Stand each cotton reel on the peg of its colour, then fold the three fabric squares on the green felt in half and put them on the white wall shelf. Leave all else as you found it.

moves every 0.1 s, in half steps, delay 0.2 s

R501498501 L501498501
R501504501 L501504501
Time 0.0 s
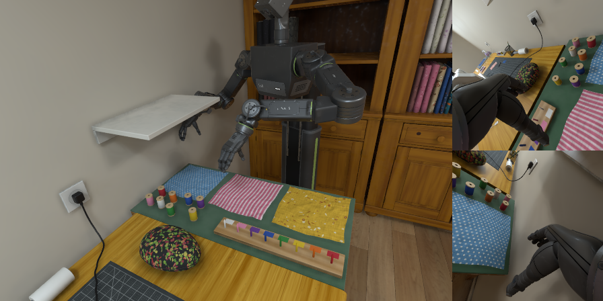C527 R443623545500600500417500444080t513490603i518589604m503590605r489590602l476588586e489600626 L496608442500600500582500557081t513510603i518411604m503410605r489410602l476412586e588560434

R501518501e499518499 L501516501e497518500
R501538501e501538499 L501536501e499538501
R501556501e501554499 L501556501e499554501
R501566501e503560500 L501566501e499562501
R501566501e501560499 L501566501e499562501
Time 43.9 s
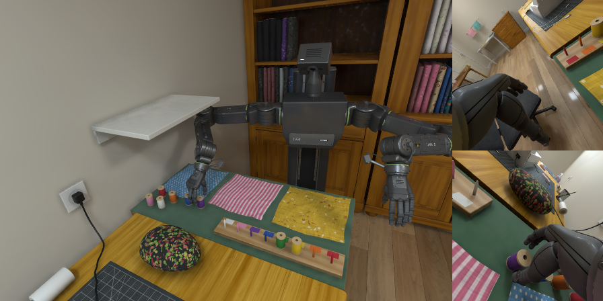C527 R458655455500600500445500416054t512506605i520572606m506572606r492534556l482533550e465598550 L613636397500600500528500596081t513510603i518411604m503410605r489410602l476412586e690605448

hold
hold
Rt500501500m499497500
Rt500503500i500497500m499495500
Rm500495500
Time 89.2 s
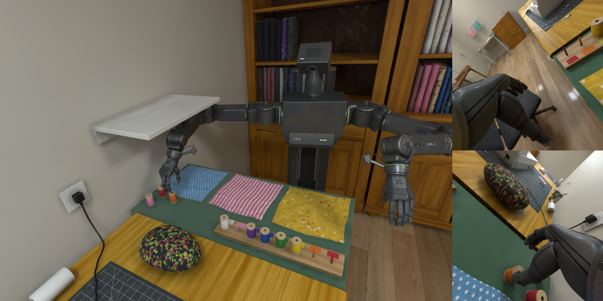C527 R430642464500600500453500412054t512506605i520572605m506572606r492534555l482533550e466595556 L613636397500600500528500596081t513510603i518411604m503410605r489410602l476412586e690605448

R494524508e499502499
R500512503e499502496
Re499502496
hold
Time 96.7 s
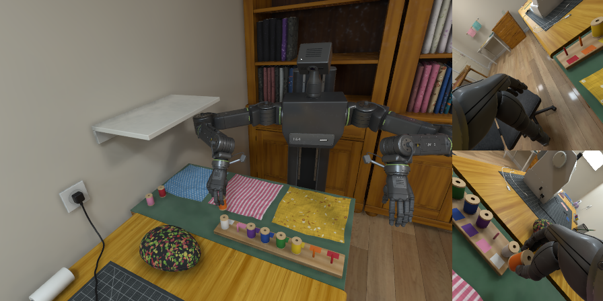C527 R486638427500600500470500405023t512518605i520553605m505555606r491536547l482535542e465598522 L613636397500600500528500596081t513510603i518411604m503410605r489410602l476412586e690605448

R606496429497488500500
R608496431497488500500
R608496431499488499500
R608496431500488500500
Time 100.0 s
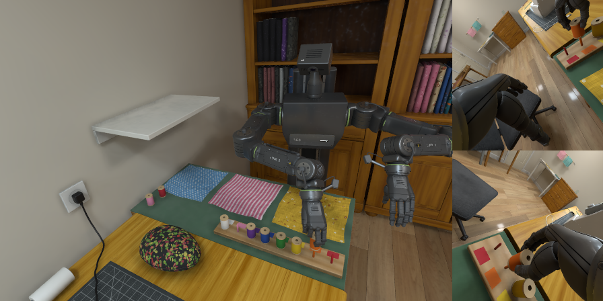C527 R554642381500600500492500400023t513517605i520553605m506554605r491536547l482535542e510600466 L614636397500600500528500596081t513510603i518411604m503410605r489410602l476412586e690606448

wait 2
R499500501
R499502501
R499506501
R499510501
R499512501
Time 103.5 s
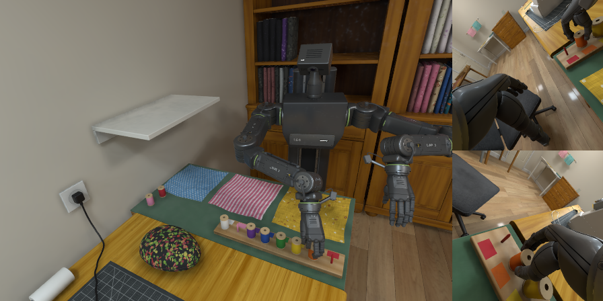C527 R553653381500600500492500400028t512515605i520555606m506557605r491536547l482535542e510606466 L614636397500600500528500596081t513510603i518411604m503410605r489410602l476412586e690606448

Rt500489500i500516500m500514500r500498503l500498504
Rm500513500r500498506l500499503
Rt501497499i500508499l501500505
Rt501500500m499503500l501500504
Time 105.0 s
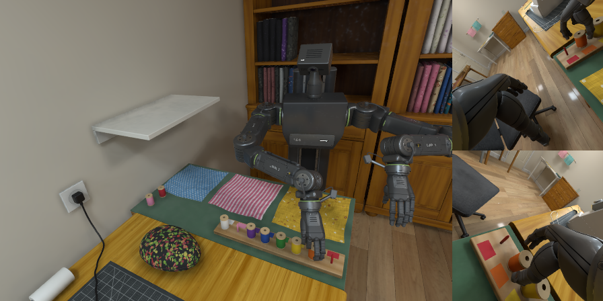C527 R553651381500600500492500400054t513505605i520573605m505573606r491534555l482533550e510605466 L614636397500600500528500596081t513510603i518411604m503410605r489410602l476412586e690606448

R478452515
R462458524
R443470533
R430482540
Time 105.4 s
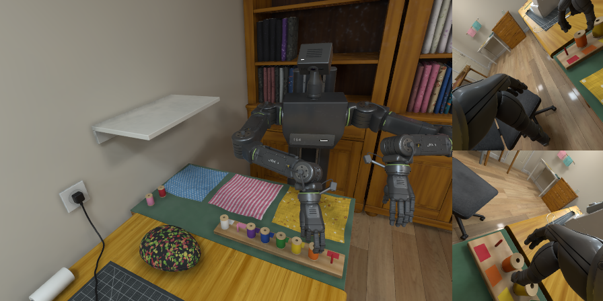C527 R552644382500600500492500400054t513505605i520573605m505573606r491534555l482533550e509601466 L614636397500600500528500596081t513510603i518411604m503410605r489410602l476412586e690606448

R419492548500506500500
R410496553500512500500
R401498558500516500500
R396500561501520499500e427494559
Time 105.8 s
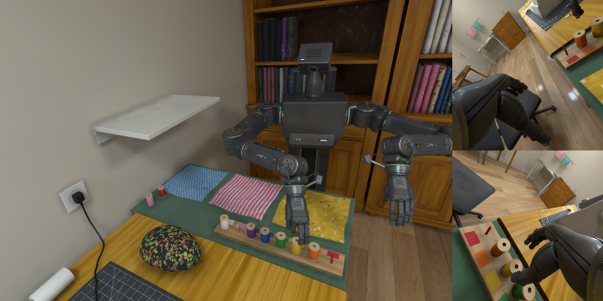C527 R542641388500600500490500400054t513505605i520573605m505573606r491534555l482533550e499600471 L614636397500600500528500596081t513510603i518411604m503410605r489410602l476412586e690605448

R391500562501522499500e426496568
R388500565503522500500e432492568
R388498565501522501500
R388500565501522501500
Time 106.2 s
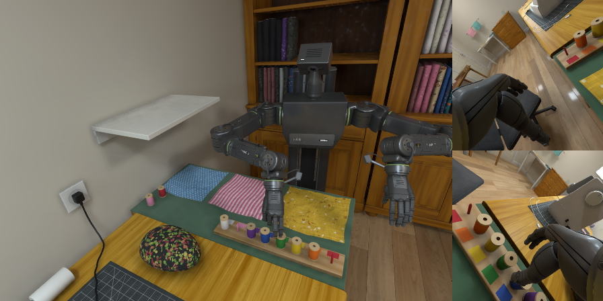C527 R526641396500600500480500402054t513505605i520573605m505573606r491534555l482533550e487600480 L614636397500600500528500596081t513510603i518411604m503410605r489410602l476412586e690605448

R388500565500522500500
R388500565500524500500
R388498565500524500500
R388498565500524500500
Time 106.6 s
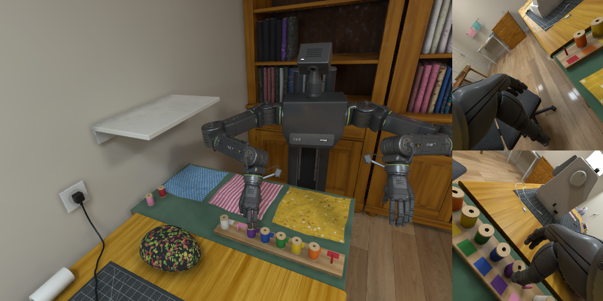C527 R509641406500600500469500405054t513505605i520573605m505573606r491534555l482533550e477600492 L613636397500600500528500596081t513510603i518411604m503410605r489410602l476412586e690605448

R388498565501522501500
R388500565501522501500e465490581
R388500565501522501500
R388500565500522500500
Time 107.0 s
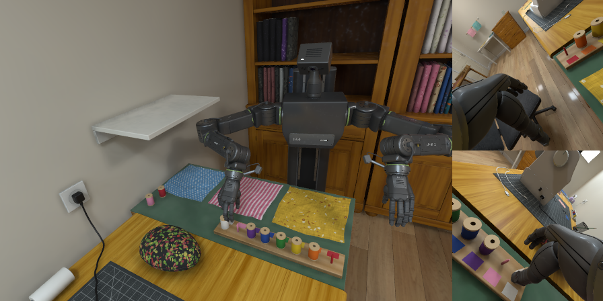C527 R492641415500600500458500409054t513505605i520573605m505573606r491534555l482533550e470600505 L613636397500600500528500596081t513510603i518411604m503410605r489410602l476412586e690605448

R388498565500522500500
R388498565500524500500
R388498565500524500500
R390498566500524500500
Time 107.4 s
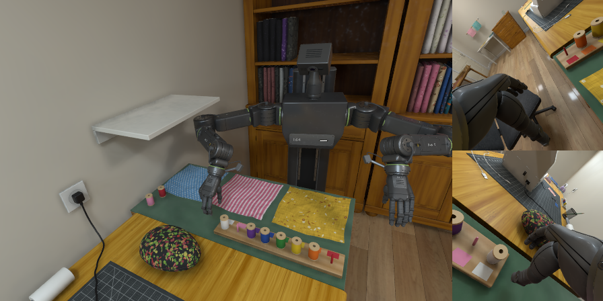C527 R474641425500600500447500415054t513505605i520573605m505573606r491534555l482533550e466599517 L613636397500600500528500596081t513510603i518411604m503410605r489410602l476412586e690606448

R390500566500522500500
R388500565501522501500
R388500565501522501500
R388498565501524501500
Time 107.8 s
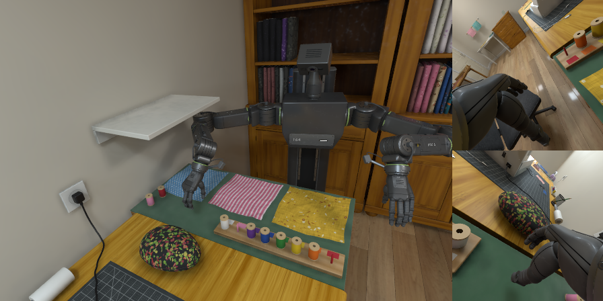C527 R457641435500600500437500422054t513505605i520573605m505573606r491534555l482533550e464599528 L613636397500600500528500596081t513510603i518411604m503410605r489410602l476412586e690606448

R391498565500524500500
R391498565500524500500
R391498565500522500500
R390498563500522500500
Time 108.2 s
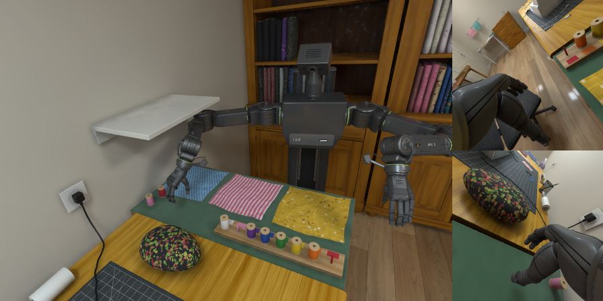C527 R440642444500600500428500430054t513505605i520573605m505573606r491534555l482533550e463599536 L613636397500600500528500596081t513510603i518411604m503410605r489410602l476412586e690606447

R394498562500522503500
R400498559500520503500
R409498554500518503500
R416498550e498494504
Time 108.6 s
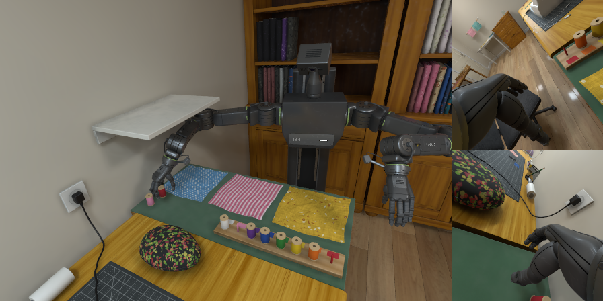C527 R423642453501600500421501439054t513505605i520573605m505573606r491534555l482533550e463598540 L613636397500600500528500596081t513510603i518411604m503410605r489410602l476412586e690606447

R423498546500508500500e499494501
R430500542e500496497
R439504537e499500496
R449512530e499502493
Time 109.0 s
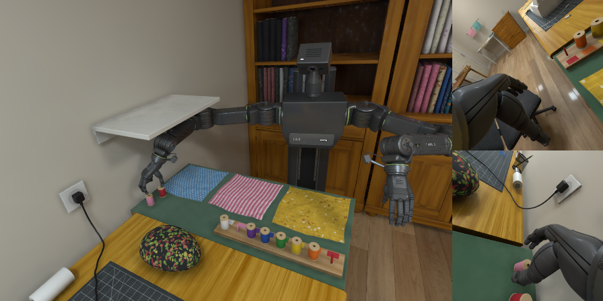C527 R410642461500600500417500444054t513505605i520573605m505573606r491534555l482533550e464598542 L613636397500600500528500596081t513510603i518411604m503410605r489410602l476412586e690605448

R464520523
R477526516
R488528511
R494526505
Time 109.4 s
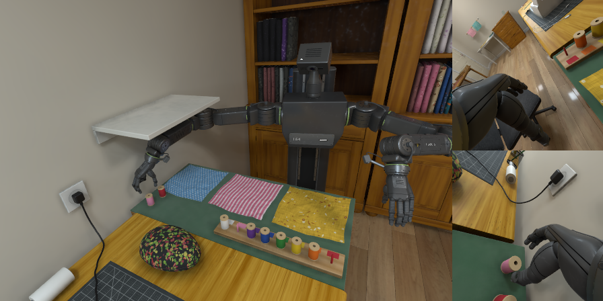C527 R402644465501600500417501445054t513505605i520573605m505573606r491534555l482533550e464598541 L613636397500600500528500596081t513510603i518411604m503410605r489410602l476412586e690605448

hold
R501508501
hold
hold
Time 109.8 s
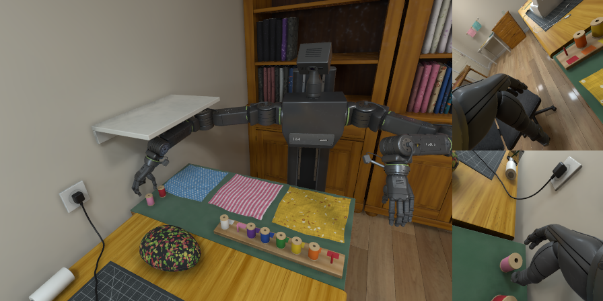C527 R401648466500600500417500445054t513505605i520573605m505573606r491534555l482533550e464598541 L613636397500600500528500596081t513510603i518411604m503410605r489410602l476412586e690605448

hold
hold
R503498500
R504498499
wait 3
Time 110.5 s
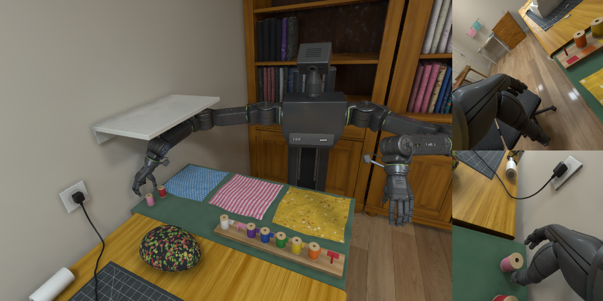C527 R401648466500600500417500445054t513505605i520573605m505573606r491534555l482533550e464599541 L613636397500600500528500596081t513510603i518411604m503410605r489410602l476412586e690605448

hold
R504506502
R503516500
R503530500
R503536500
R503538500
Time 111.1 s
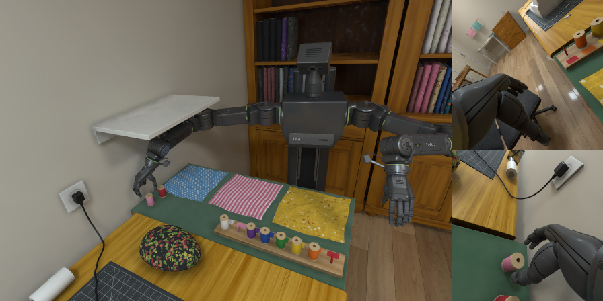C527 R401649466500600500417500445054t513505605i520573605m505573606r491534555l482533550e464599541 L613636397500600500528500596081t513510603i518411604m503410605r489410602l476412586e690605448

R501534501
R501524501
hold
hold
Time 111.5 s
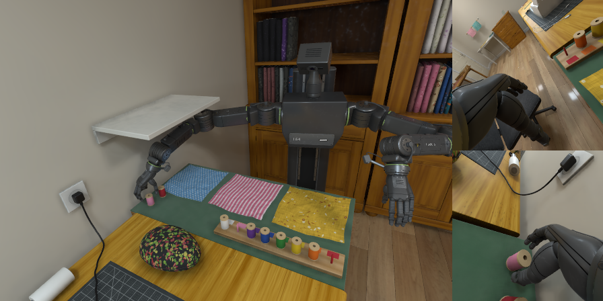C527 R401655466500600500417500445054t513505605i520573605m505573606r491534555l482533550e464600540 L613636397500600500528500596081t513510603i518411604m503410605r489410602l476412586e690605448

hold
hold
Rt500502500i500496501m500497500
Rt500504500i500494501m500495500
Ri500495500m500495500
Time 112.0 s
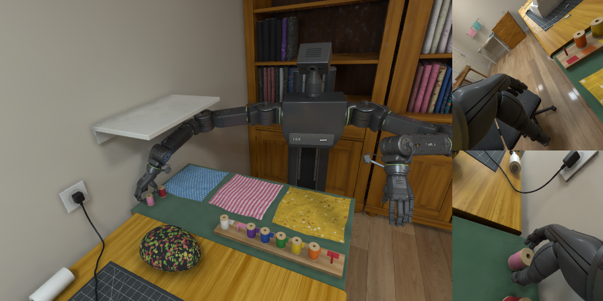C527 R401657466500600500417500445054t513505605i520573605m505573606r491534555l482533550e464600540 L613636397500600500528500596081t513510603i518411604m503410605r489410602l476412586e690605448

Rt500504500i500496500m500495500
Rt500503500i500495500m500495500
Rt500504500i500495500m500494500
Rt500504500i500494500m500494500
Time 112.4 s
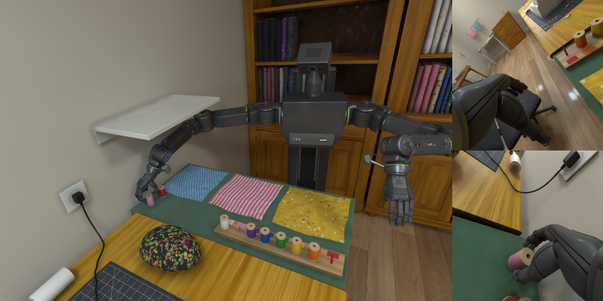C527 R401657466500600500417500445045t513509605i520567606m505567606r491534555l482533550e464600540 L613636397500600500528500596081t513510603i518411604m503410605r489410602l476412586e690605448

Rt499504500i500493500m500494500
Rt499504500i500493500m500494500
Rt500505500i500493500m500494500
Rt500505500i500493500m500494500
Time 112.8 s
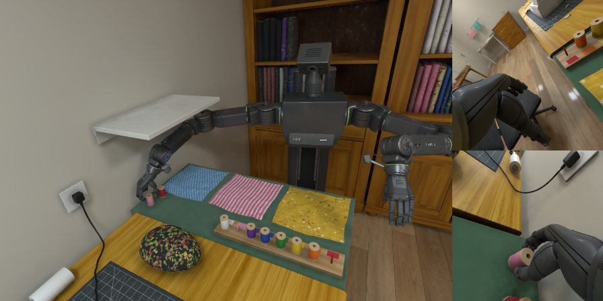C527 R401657466500600500417500445032t513514605i520559606m505559606r491534555l482533550e464600540 L613636397500600500528500596081t513510603i518411604m503410605r489410602l476412586e690605448

Rt500503500i500493500m500494500
Rt500505499i499497499m500498499
Rt501512498i499495498m500496498r500500498l500500499
Rt502518496i498494497m500494497l501500498
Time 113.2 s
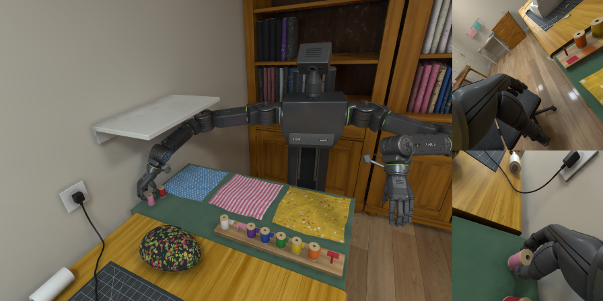C527 R401657466500600500417500445025t512516605i521554606m505555606r491534555l482533550e464600540 L613636397500600500528500596081t513510603i518411604m503410605r489410602l476412586e690605448

Ri499492497m500493497r500500497
Rt502518496i498490497m500491497l501500498
Rt501517496r500500498l500500498
Rr500500498l500500498
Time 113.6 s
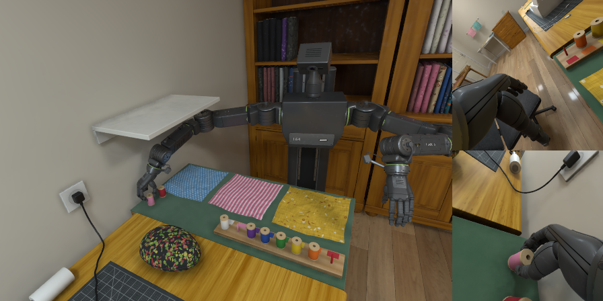C527 R401657466500600500417500445023t513518605i520554606m505554606r491534553l482533548e464600540 L613636397500600500528500596081t513510603i518411604m503410605r489410602l476412586e690605448

Rr500500498l500500498
hold
Rr500500498l500501498
hold
R504496502
R504488502r500501499l500501499
R501480501
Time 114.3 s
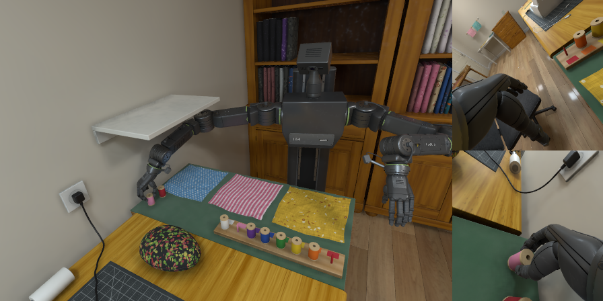C527 R401657466500600500417500445023t512518605i520553606m505554606r492533549l482534544e464600540 L613636397500600500528500596081t513510603i518411604m503410605r489410602l476412586e690605448

R501466501
R501456501
R503442500m500491496r500501499l500500499
R506432500
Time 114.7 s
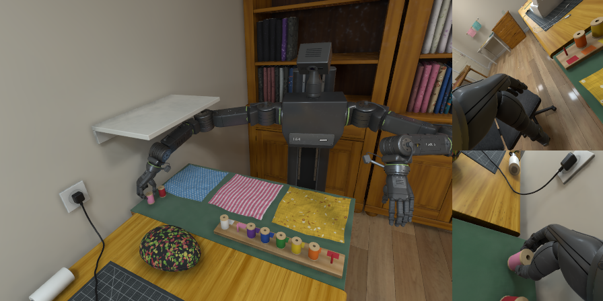C527 R401654466500600500417500445023t512518605i520553606m505554606r492534548l482535544e464600540 L613636397500600500528500596081t513510603i518411604m503410605r489410602l476412586e690605448

R517428492
R535430482500498500500
R564446466500492500500
R585466454500486500500
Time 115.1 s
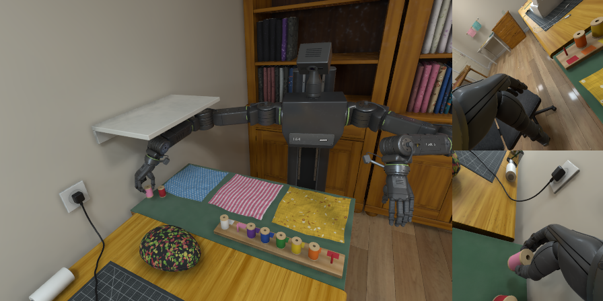C527 R403643465500600500417500445023t512517605i520553606m505554606r492535547l481535543e464598541 L613636397500600500528500596081t513510603i518411604m503410605r489410602l476412586e690605448

R601482445500480500500
R609490441500478500500
R613494440500476500500
R613496440500476500500
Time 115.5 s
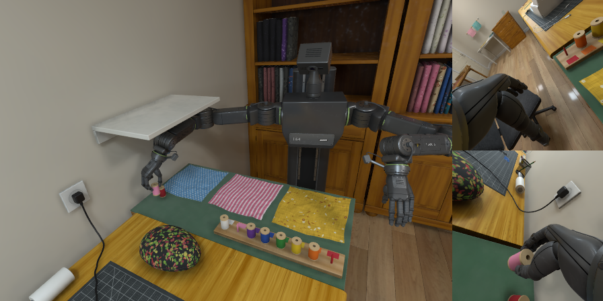C527 R417639457500600500422500438023t512517605i520553606m505554606r492535547l481535543e464597542 L613636397500600500528500596081t513510603i518411604m503410605r489410602l476412586e690605448

R613496440500476500500
R613494440500476500500e497498470
R613494440499476499500e497496464
R613494440499474499500e499498460
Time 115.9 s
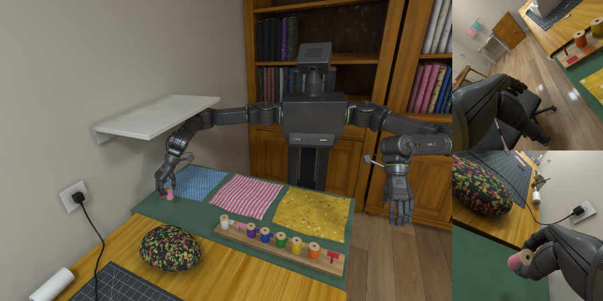C527 R431639449499600500429500430023t512517605i520553606m505554606r492535547l481535543e463598540 L613636397500600500528500596081t513510603i518411604m503410605r489410602l476412586e690605448

R613496440499474499500e499498455
R612496438500474500500
R612494438500476500500
R613494440500476500500
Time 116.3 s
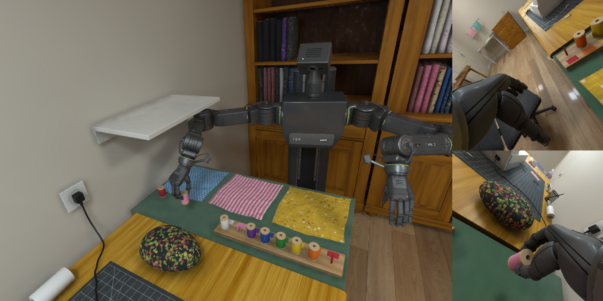C527 R448638439500600500439500421023t512517605i520553606m505554606r492535547l481535543e463597535 L613636397500600500528500596081t513510603i518411604m503410605r489410602l476412586e690605448

R613494440500476500500
R611494441500476500500
R611496441500476500500
R610494440499476499500e516498426
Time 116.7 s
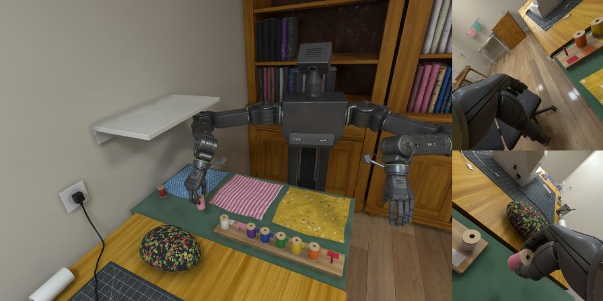C527 R465638430499600500449500414023t512517605i520553606m505554606r492535547l481535543e464598526 L613636397500600500528500596081t513510603i518411604m503410605r489410602l476412586e690605448

R606494444499478499500
R598494448499480499500
R588498454
R577500459
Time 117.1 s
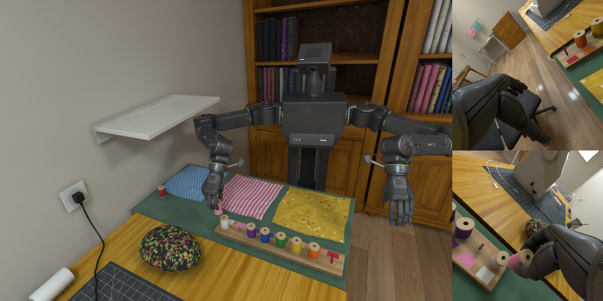C527 R483637419500600500461500408023t512517605i520553606m505554606r492535547l481535543e467598513 L613636397500600500528500596081t513510603i518411604m503410605r489410602l476412586e690606448

R562508467
R548518475
R529524484
R517526492
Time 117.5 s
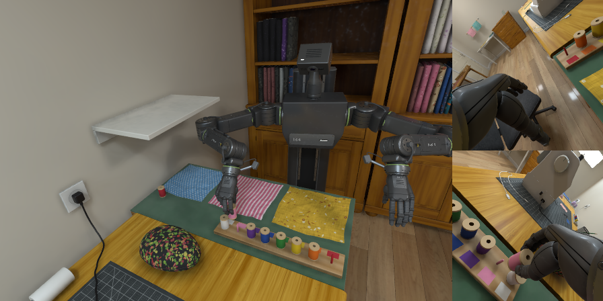C527 R493638414500600500464500407023t512517605i520553606m505554606r492535547l481535543e469598506 L613636397500600500528500596081t513510603i518411604m503410605r489410602l476412586e690606448

R507520499
hold
hold
hold
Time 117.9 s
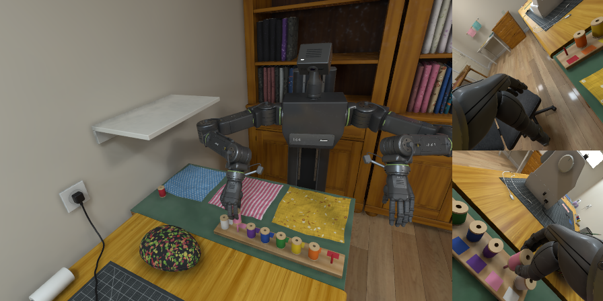C527 R496641412500600500464500407023t512517605i520553606m505554606r492535547l481535543e471600503 L613636397500600500528500596081t513510603i518411604m503410605r489410602l476412586e690606448

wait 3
R499498501
Rt502518496i499491498r500501499
hold
hold
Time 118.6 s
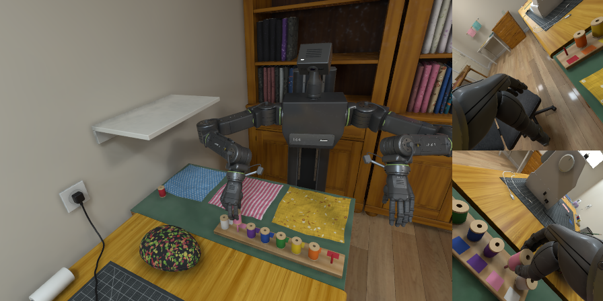C527 R496642412500600500464500407023t512517605i520553606m505554606r492535547l481535543e471600503 L613636397500600500528500596081t513510603i518411604m503410605r489410602l476412586e690606448

hold
R500500503
R500502503
R500506503
R500508503
R501512501
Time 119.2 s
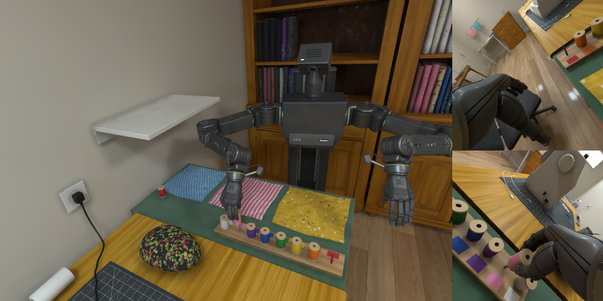C527 R496642412500600500464500407023t513517605i521553606m506554606r492536547l481535543e471600503 L613636397500600500528500596081t513510603i518411604m503410605r489410602l476412586e690606448

R501512501
R501514501
R501514501
R501514501
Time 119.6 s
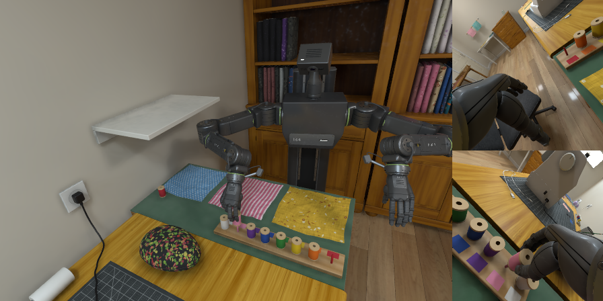C527 R496644412500600500464500407023t513517605i521553606m506554606r492536547l481535543e471601503 L613636397500600500528500596081t513510603i518411604m503410605r489410602l476412586e690606448

R501514501
R500514503
R500514503
R500514503
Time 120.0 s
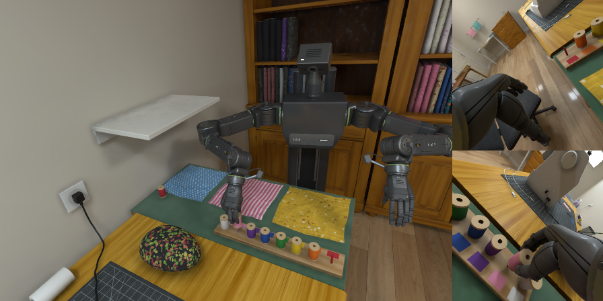C527 R496646412500600500464500407023t513517605i521553606m506554606r492536547l481535543e471602503 L613636397500600500528500596081t513510603i518411604m503410605r489410602l476412586e690606448

R500514503
R500514500
R500512500
R501512501
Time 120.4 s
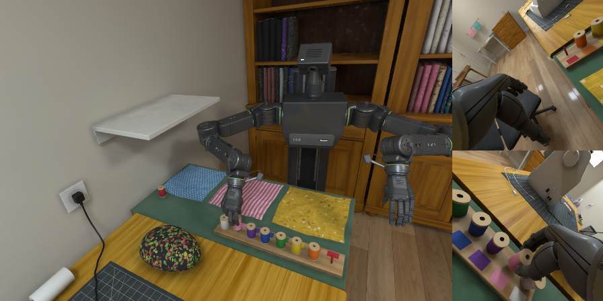C527 R496648412500600500464500407023t513517605i521553606m506554606r492536547l481535543e471603503 L613636397500600500528500596081t513510603i518411604m503410605r489410602l476412586e690606448

R501512501t503518496i498491497m499492497
R501514501
R501514501e503502494
R500512503e502496496
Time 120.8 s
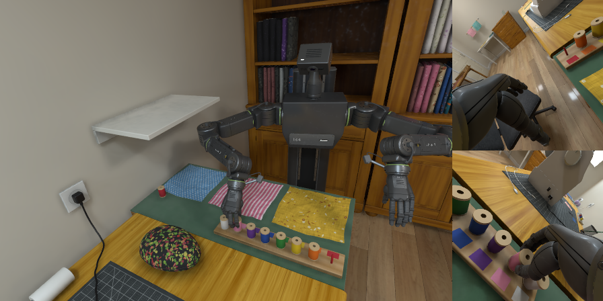C527 R496651412500600500464500407023t513517605i521553606m505554606r492536547l481535543e471604503 L613636397500600500528500596081t513510603i518411604m503410605r489410602l476412586e690606448

R500510503e500498500
hold
hold
hold
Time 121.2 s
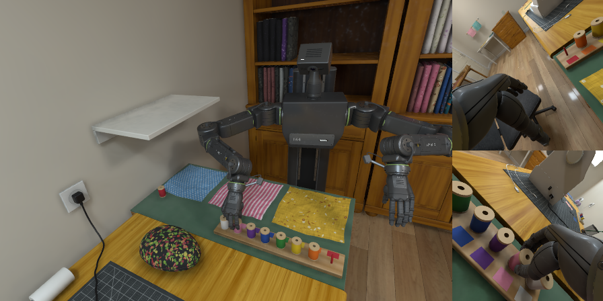C527 R496653412500600500464500407023t514517605i521553606m505554606r492536547l481535543e471604503 L613636397500600500528500596081t513510603i518411604m503410605r489410602l476412586e690605448

Rt501513497i499493498m500494498
Rt500505499i500498499m500498499
Rt500499500i500501500m500501500
Rt500499500i500501500m500501500
Rt500498500i499502500m500502500
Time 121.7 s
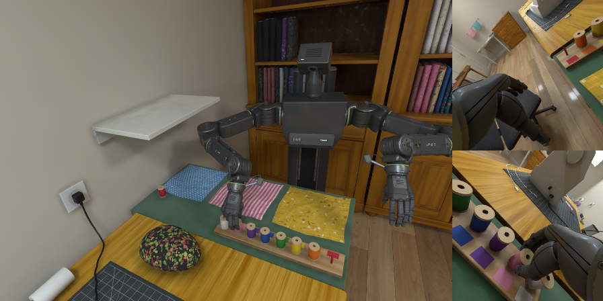C527 R496653412500600500464500407024t514517605i521554606m505554606r492536547l481535543e471604503 L613636397500600500528500596081t513510603i518411604m503410605r489410602l476412586e690605448

Rt500498500i500502500m500502500
Rt500495500i499507500m500507500r500499501l500500501
Rt500491499i500513499m500512499
Rt499488499i499516499m500515499r500500504l501498504
Rt499493500r500499503l500499503
